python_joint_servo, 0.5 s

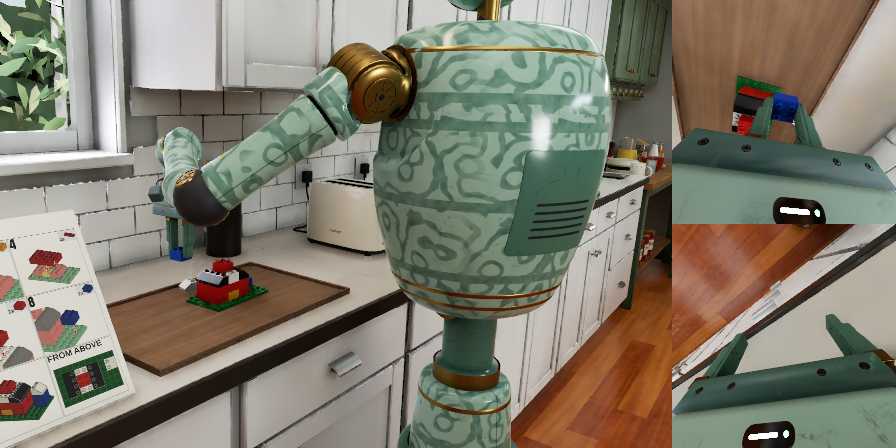R joints 39 -18 49 90 95 128 87, 436 -366 985, 0 0 -100, 0 100 0, 110. L joints 23 48 -15 94 98 -129 -1, 419 429 1034, 0 1 -100, 87 50 0, 30. Torso joints 503. Base. Camera -778 763 1374, 84 -50 -22, -50 -86 4
right.servo_j([0.680, -0.311, 0.859, 1.573, 1.656, 2.237, 1.511])
right.gripper.move(0.110)
left.servo_j([0.408, 0.846, -0.264, 1.639, 1.703, -2.245, -0.011])
left.gripper.move(0.030)
torso.move(0.503)
base.move(0.000, 0.000, 0.000)

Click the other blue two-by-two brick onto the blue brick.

left.servo_j([0.581, 0.660, -0.489, 1.674, 1.718, -2.370, 0.265])
left.gripper.move(0.000)
